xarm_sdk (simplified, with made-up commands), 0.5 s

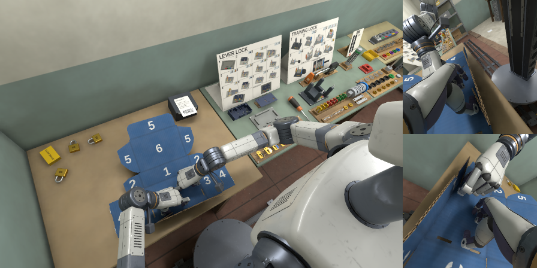R 388 66 -1, 0 0 -100, 36 93 0, 28, tips 16 17 107, 16 77 107, 6 44 74, -10 40 66, -21 39 59. L 345 156 22, -22 -11 -97, 29 94 -17, 28, tips 16 -17 106, 16 -77 108, 6 -44 74, -10 -40 66, -21 -39 60. Base. Camera 197 306 934, 32 -43 -84, -67 -73 12
right.set_servo_cartesian([388.0, 65.6, -0.9, -179.9, -0.3, 159.2])
right.set_gripper_position(252)
right.move_thumb(16.0, 16.7, 106.7)
right.move_index(16.1, 76.6, 107.4)
right.move_middle(6.2, 43.7, 74.3)
right.move_ring(-9.5, 40.0, 66.2)
right.move_little(-21.3, 38.7, 59.4)
left.set_servo_cartesian([345.0, 156.4, 22.3, -170.0, -9.9, 161.4])
left.set_gripper_position(246)
left.move_thumb(15.7, -17.4, 106.4)
left.move_index(16.1, -76.7, 107.7)
left.move_middle(6.1, -43.8, 74.1)
left.move_ring(-9.6, -39.8, 66.2)
left.move_little(-21.5, -39.2, 59.7)
base.move(0.0, 0.0, 0.0)

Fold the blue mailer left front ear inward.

right.set_servo_cartesian([384.7, 60.5, -16.4, -177.9, -0.4, 159.5])
right.set_gripper_position(301)
right.move_thumb(16.0, 14.7, 106.7)
right.move_index(15.1, 84.0, 112.5)
right.move_middle(6.3, 43.7, 74.4)
right.move_ring(-9.6, 40.0, 66.4)
right.move_little(-21.2, 38.9, 58.7)
left.set_servo_cartesian([346.3, 157.3, 21.5, -170.0, -10.0, 161.6])
left.set_gripper_position(248)
left.move_thumb(16.2, -16.9, 106.2)
left.move_index(15.7, -77.1, 108.0)
left.move_middle(6.1, -43.7, 74.1)
left.move_ring(-9.7, -39.8, 66.3)
left.move_little(-21.3, -39.2, 59.8)
